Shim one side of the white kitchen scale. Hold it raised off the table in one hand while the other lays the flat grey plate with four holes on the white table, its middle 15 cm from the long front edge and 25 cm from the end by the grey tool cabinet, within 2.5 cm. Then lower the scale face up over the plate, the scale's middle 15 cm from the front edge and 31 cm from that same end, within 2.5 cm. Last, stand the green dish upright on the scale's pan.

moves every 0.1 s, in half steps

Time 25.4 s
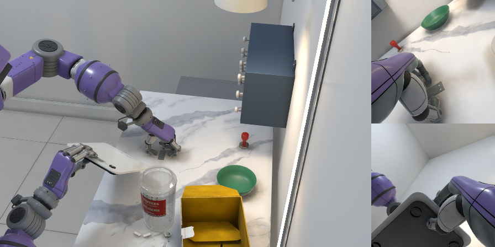C537 R437703485556526579515403521009t512534623i521558625m504558625r487558623e394729370 L483748538501600500401501513018t517476606i517430607m506456574r490460566e394682574

Rt502527489i499483492 Li501505500
Li500505500
hold
L500504500t500499500i500504500
Lt500498501i500504501
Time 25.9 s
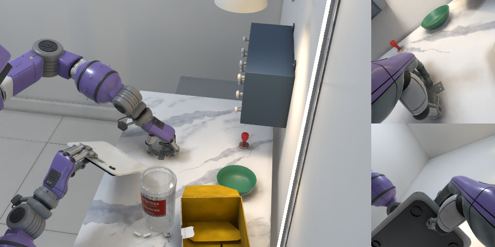C537 R437703485556526579515403521010t513534623i519559625m504558625r487557623e394729370 L483749538501600500401501513010t517471606i518437607m506456574r490460566e394682574

Lt500497501i500504501
Lt500496500i500504500
Lt500498500i500501500
Lt500498499i500502499r500500499
Rt503526489i501481492 Lt501496498i501505498m500500497r500500497
Lt501495497i501506497
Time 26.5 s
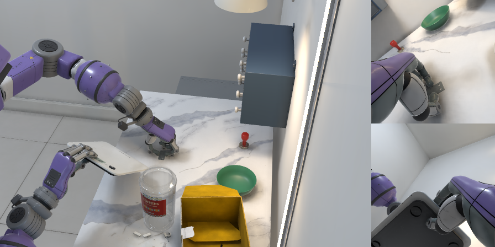C537 R437703485556526579515403521009t514534624i522558625m504558625r487557623e394729370 L484748538501600500401501513007t517469607i518439608m506456572r490460564e394682574

Ri500482492m500493496 Lm500500497r500500497
Ri497485493 Lm500500497r500500497
Lm500500497r500500497
hold
Ri498483493m500493497 Lm500500497r500500497
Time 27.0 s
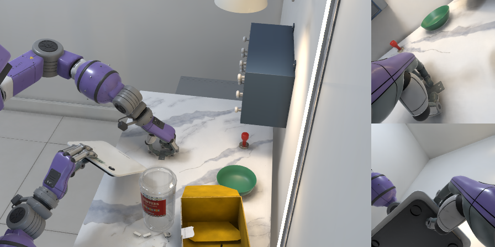C537 R437703485556526579515403521010t514534623i521559625m504558625r487556622e394729370 L483748538501600500401501513007t518469607i518439608m506456568r490460560e394682574

hold
Rt502526490i499482492
Lm500500497r500499498
hold
hold
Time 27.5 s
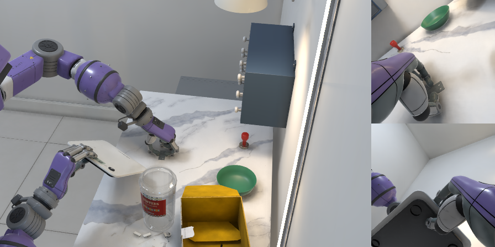C537 R437703485556526579515403521010t515534623i521559625m503557625r487556622e394729370 L483748538501600500401501513007t518469607i518439608m506456564r490459557e394682574

Lm500499498r500499499
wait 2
L498500500t499495497r499499499
L498492500
L498484500
L500480500
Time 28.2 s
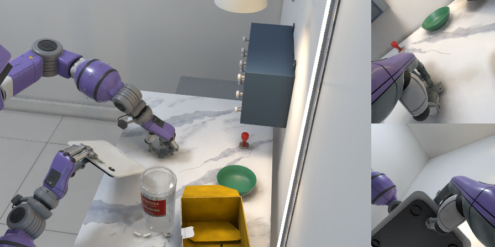C537 R437703485556526579515403521010t515534623i521559625m503557625r487556622e394729370 L483746538500600500401500513007t517469607i518439608m506455562r489457555e394682574

L500480500
L500480500
L500476500
L500474500
L500480500
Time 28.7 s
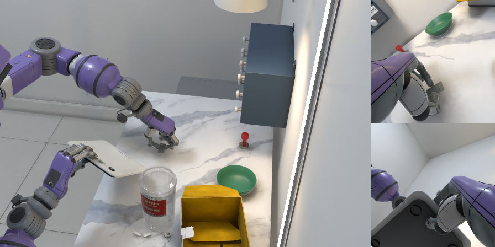C537 R437703485556526579515403521010t515534623i521559625m503557625r487556622e394729370 L483741538500600500401500513007t517469607i518439608m506455562r489457555e393681574

L500490500
hold
hold
L501484514500498500500
L503472536500496500500
L507478568500492500500
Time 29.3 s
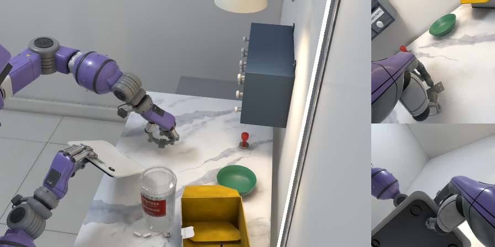C537 R437703485556526579515403521010t515534623i521559625m503557625r487556622e394729370 L484737541500600500401500511007t517469607i518439608m506455562r489457555e391680575

L509498590500488500500
L508514594500486500500
L508520584500486500500
L504534552
L502544522
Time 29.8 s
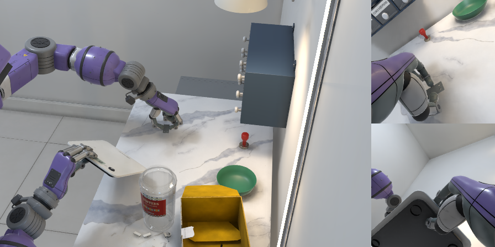C537 R437703485556526579515403521010t515534623i521559625m503557625r487556622e394729370 L486741561500600500400500501007t517469607i518439608m506455562r489457555e389681576

L499540504
L500526502t501495498i501507498
Rt503526490i499481492r501493497 L500520500t501497500
L500518498t500502503i499499503m500501512r501503511
L500512498t500499502i500502502
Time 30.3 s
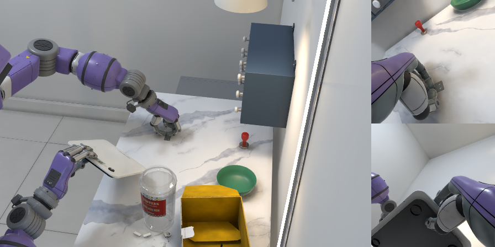C537 R437703485556526579515403521010t515534624i520559625m503557625r488555622e394729370 L486748562500600500400500501000t518463605i519446606m506456565r490458557e390683575

Rt502526490m501494497r500495498 Lt500498502
Lt500496500i500503501
Lt500499499i500499500
Rt501526490r501497498 L500500500t500498498i500501499m500500498r500499498
R500498500 Lt501496497i501503498m500500497r500500497
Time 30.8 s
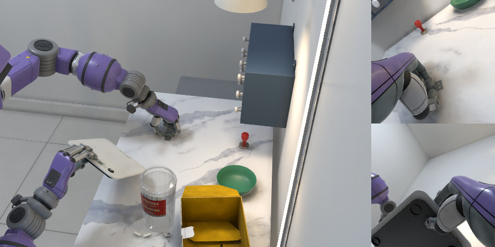C537 R437703485556526579515403521010t516534624i520559625m504557625r487554622e394729370 L486748561500600500400500501000t517462606i519448607m506456574r490460566e390683575

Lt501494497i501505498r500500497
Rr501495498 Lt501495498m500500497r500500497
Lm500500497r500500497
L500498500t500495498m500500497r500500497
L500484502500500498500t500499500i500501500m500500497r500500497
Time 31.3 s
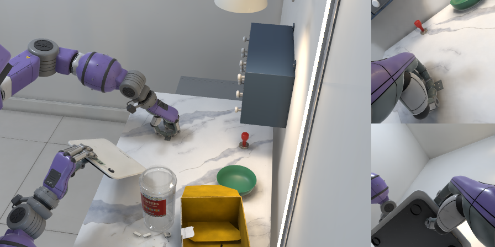C537 R437704485556526579515403521010t515534624i520559625m504557625r488554622e394729370 L486748561500600500400500501000t518460605i520450606m507456569r490460561e390683575

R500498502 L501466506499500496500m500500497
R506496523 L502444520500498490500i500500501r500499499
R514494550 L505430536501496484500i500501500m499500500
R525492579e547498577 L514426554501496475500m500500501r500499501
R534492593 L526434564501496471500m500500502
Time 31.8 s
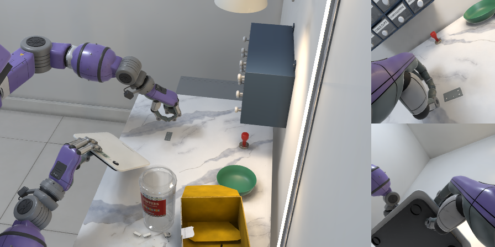C537 R440703494556526579515403521010t515534624i520559625m504557625r488554622e399729378 L488734568511599500401511500000t518461606i519449607m506456567r490459559e384681578

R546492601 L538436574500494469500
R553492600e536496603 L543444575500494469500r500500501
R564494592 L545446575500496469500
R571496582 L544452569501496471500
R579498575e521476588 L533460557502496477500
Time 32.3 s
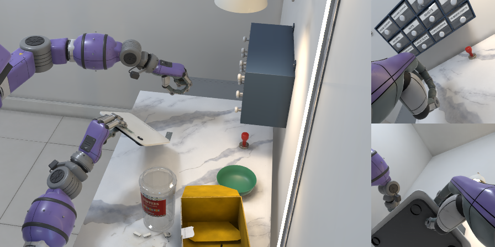C537 R455702519556526579515403521010t515534624i520559625m504557625r488554622e408728404 L499719587537593501407537496000t518461606i519449607m506456568r490459560e386681577

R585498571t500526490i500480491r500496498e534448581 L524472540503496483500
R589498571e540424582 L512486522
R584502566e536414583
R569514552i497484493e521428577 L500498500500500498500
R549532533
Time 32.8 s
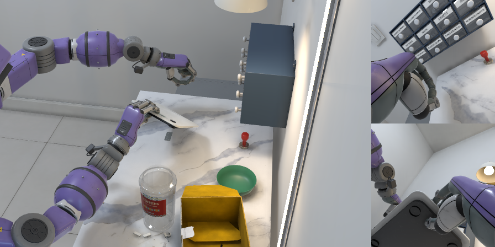C537 R474703535556526579515403521010t515533624i524558625m504557625r487556622e416711425 L503716592543590503410544494000t518461606i519449607m506456568r490459560e387681576

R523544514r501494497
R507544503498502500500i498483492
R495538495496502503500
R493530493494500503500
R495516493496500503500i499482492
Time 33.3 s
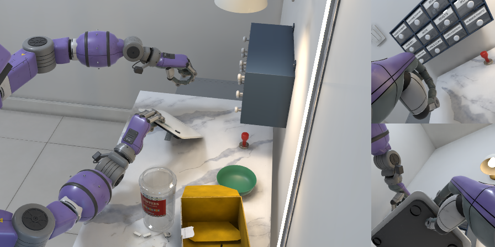C537 R478714538555529578517404524009t515533624i520558625m504557625r487555622e414712429 L503716592544590503410544494000t518461606i519449607m506456568r490459560e387681577

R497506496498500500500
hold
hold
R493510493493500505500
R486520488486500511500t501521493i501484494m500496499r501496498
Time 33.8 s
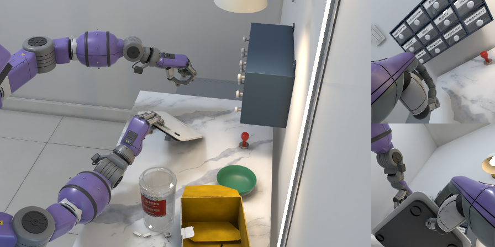C537 R477715537555531577518405525009t514533624i519558625m504557624r487555621e414713428 L503716592544590503410544494000t518461606i519449607m506456568r490459560e387681576

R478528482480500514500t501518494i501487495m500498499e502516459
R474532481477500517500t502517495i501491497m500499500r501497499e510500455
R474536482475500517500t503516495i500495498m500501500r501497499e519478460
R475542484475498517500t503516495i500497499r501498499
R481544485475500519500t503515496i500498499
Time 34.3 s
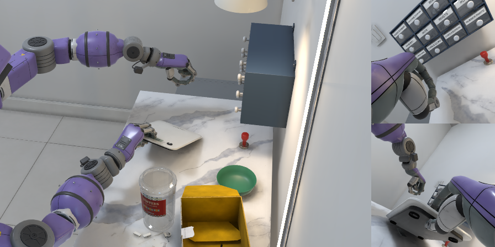C537 R471726532549554568531416545010t513530625i521555624m504557624r488555621e417711418 L503716592544590503410544494000t518461606i519449607m506456568r490459560e387681577

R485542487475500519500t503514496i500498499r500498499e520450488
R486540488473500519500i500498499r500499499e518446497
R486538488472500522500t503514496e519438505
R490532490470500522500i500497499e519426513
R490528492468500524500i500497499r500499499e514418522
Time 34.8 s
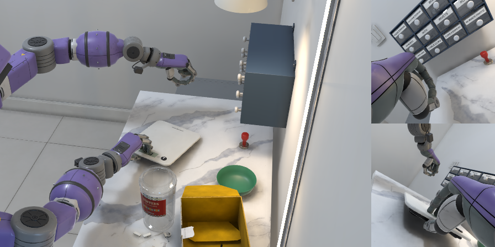C537 R467737529538576553544435562017t515527625i521558624m504561625r488557621e422698417 L503716592544590503410544494000t518461606i519449607m506456568r490459560e387681577

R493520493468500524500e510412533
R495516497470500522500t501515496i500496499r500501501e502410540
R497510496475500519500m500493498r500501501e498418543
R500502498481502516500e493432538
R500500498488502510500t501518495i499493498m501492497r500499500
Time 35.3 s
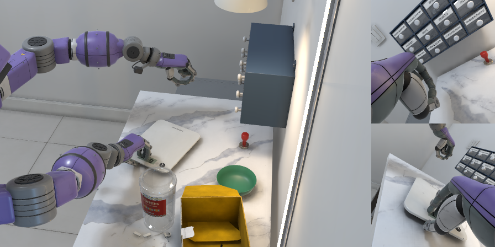C537 R465741527524591534552458574017t515529625i521558625m503562626r488557621e422680425 L503715592544590503410544494000t518461606i519449607m506456568r490459560e387681576

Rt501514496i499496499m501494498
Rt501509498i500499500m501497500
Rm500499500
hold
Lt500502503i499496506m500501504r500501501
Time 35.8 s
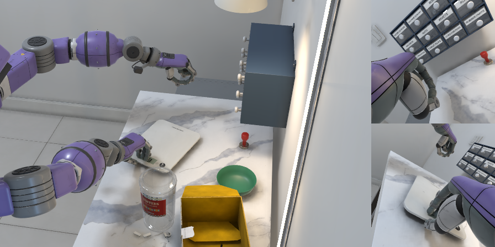C537 R465740527523592532553461575012t515531625i521556625m504558625r488556621e422677427 L503715592544590503410544494000t518461606i519449607m506456568r490459560e387681576

Lt500514514i497479516m499500521r500504513
Lt499534519i497461518m498475549r499496540
Lt497541514i499456510m497449551r497463558
Lt499533505i504468501m499440533r498434546
Lt499518499i503486498r499444521
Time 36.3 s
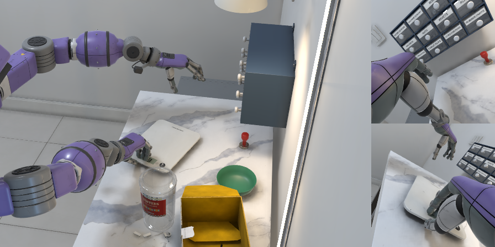C537 R465740527523592532553461575012t515531625i521556625m504558625r488556621e422677427 L503715592544590503410544494089t516505625i519398625m504405626r488415624e387681576

Lt500510498i504494498m500482500
Li502497499m500494499r500488498
Lr499493499
hold
R502502502 L502502500t500498500i500501500m500504500r500502499
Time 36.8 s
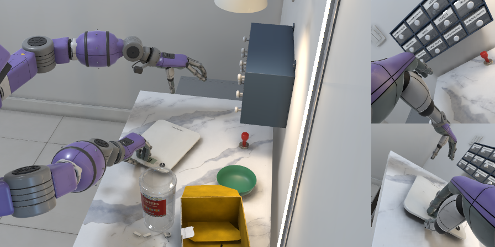C537 R465740527523592532553461575012t515531625i521556625m504558625r488556621e422677427 L503715592544590503410544494096t515512623i521397625m504394625r487394622e387681576

R500482500t500505498i500502500m500502500r500503500e501490496 L502502487t500492501i500507500m500509500r500509500
R499456494t500500499i500507500m500506500r500508500e503478483 L503504473500502500500t499487501i500510500m500513500r500511500
R497436474t500494500i500511501m500509501r500509500e508476454 L503504453500504498500t499485501i500508499m500513500r500512500
R495430450500498500500r500509500e512488422 L505504438500506498500t500487500i500509499m500513500r500511500
R491430429502498500500e512496400 L506508424500506498500t500488500i500511500m500512500r500511500
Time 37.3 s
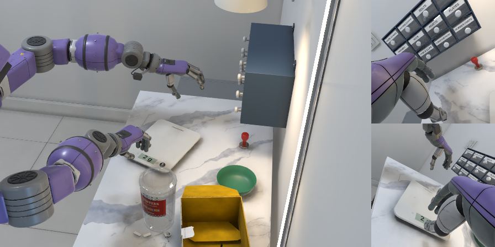C537 R464728520523592532553461575024t515528624i521566625m504567625r488566621e423673418 L504716582545589501411545497067t515494624i521411625m504413625r487411622e386680577

R489428421502496500500e503480398 L507508421500506498500t500487500i500512500m500512500r500512500
R488426417 L507506417500506498500t500488500i500512500m500512500r500512500
R488426417502496500500 L507506417500506498500t500490500i500512500m500512500r500512500
R488426413 L508508415500506498500t500491500i500512500m500510500r500512500
R490426412 L509508417499508496500t500493500i500505500m500505500r500505500
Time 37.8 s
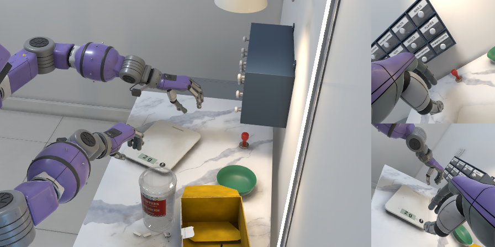C537 R461709498523591534551459576026t515526624i521567625m504567625r488568621e421664394 L506718560547588499412547502032t515477625i521431625m504431625r487430622e388681576

R488426415500498500500e457420425 L506508415t500497500i500504500m500503500r500504500
R488428417500496500500e450422430 L505506420500506498500t500500499i500501500m500501500
R488426415e451452422 L507506417500508498500t500496499i500504499m500502500
R488426415502498500500e454484417 L509508417500508498500t500498500i500501500m500501500e528500487
R489432421e460508420 L509508417500506498500t500497500i500502500
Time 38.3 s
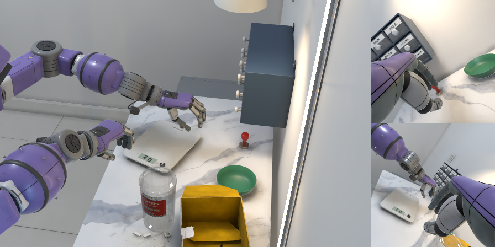C537 R458690477523591535549458576026t515526624i521567625m504567625r488568621e410650374 L508720539549587496413549507025t515473624i521434625m504433625r487432622e394682574

R490438427500496500500e467518433 L507506417499506496500t501494499i500503500m500502500
R492456447e475512454 L507508419500506498500t500501500i500499500m500499500
R496474466e483504475 L507508417500506498500m500499500
R499488486e492500489 L507508419500506498500
Re497500496 L509512419500508498500
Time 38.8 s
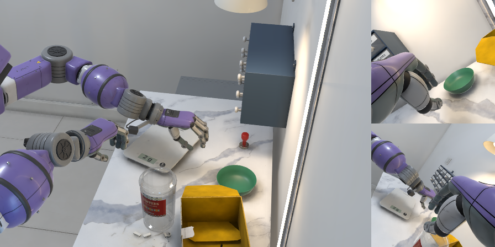C537 R456682467523591536547458577026t515526624i521567625m504567625r488568621e404653363 L509722518550586493415551511026t515473624i521433625m504433625r487432622e403684569

R500498500 L516520426499508496500
L525534438499506496500
L533546459500506498500
L536554477500506498500
L531546492500504498500
